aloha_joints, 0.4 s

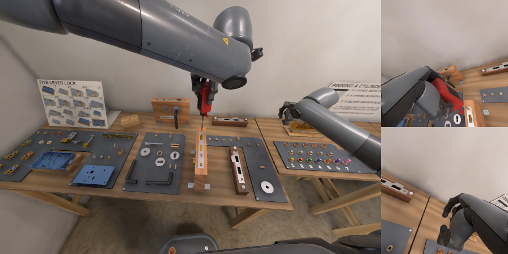R joints 12 78 -14 98 54 -61 44, 588 -525 163, 0 0 -100, 92 -39 0, 8, tips 18 29 108, 25 63 109, 6 44 75, -13 40 66. L joints 137 34 -103 105 100 -76 111, 522 -87 365, -1 0 -100, -94 -34 1, 35, tips 18 -21 124, 26 -73 124, 6 -73 124, -14 -43 56. Torso joints 705. Base. Camera 131 -6 613, 70 -5 -71, -7 -100 0
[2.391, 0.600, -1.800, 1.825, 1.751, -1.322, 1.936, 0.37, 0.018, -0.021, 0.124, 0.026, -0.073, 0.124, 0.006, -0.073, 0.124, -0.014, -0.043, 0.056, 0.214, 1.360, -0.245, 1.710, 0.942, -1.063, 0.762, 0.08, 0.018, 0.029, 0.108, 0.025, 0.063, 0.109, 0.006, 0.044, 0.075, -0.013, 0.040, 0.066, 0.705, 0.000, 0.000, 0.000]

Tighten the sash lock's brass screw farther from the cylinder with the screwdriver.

[2.381, 0.597, -1.806, 1.836, 1.735, -1.311, 1.948, 0.21, 0.024, -0.067, 0.102, 0.024, -0.047, 0.116, 0.006, -0.048, 0.114, -0.013, -0.043, 0.056, 0.212, 1.361, -0.244, 1.711, 0.942, -1.063, 0.763, 0.09, 0.018, 0.029, 0.108, 0.025, 0.063, 0.109, 0.006, 0.044, 0.076, -0.013, 0.040, 0.066, 0.705, 0.000, 0.000, 0.000]
